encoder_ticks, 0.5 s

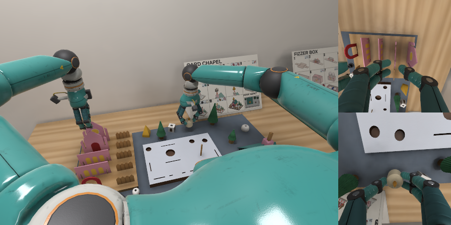R joints 92 30 -79 58 90 -82 -43, 586 -84 893, 2 -1 -100, 1 100 -1, 27, tips 0 -23 145, 12 20 146, -12 21 146. L joints 101 70 -90 79 -74 83 28, 539 334 1001, 0 0 -100, 100 -1 0, 15, tips 0 17 145, 12 -16 146, -12 -16 146. Torso joints 477. Base. Camera -69 156 1429, 80 -18 -58, -24 -97 -3
3098,2392,1152,2704,3070,1118,1555,27,0,-23,145,12,20,146,-12,21,146,3194,2839,1020,2944,1203,2993,2368,15,0,17,145,12,-16,146,-12,-16,146,477,0,0,2048

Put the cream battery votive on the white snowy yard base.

3114,2377,1144,2926,3053,1112,1797,12,0,-9,140,12,9,143,-12,9,143,3192,2838,1019,2943,1203,2992,2368,16,0,17,145,12,-16,146,-12,-16,146,478,0,0,2048
